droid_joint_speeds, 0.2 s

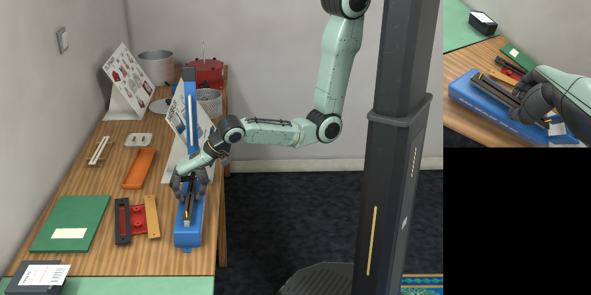R joints -61 2 105 -19 -71 27, 383 434 91, 5 3 -100, 83 56 6, 33, tips 19 30 148, 31 83 150, 8 83 150, -13 49 80. Torso joints 719. Base. Camera -496 1413 941, 54 -71 -46, -81 -59 -4

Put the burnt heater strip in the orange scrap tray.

[0.00, 0.00, 0.00, 0.00, 0.00, 0.00, 0.86, 0.001, 0.033, 0.000, -0.002, -0.031, 0.000, 0.000, -0.035, 0.000, 0.000, 0.000, 0.000, 0.000, 0.000, 0.000, 0.00]
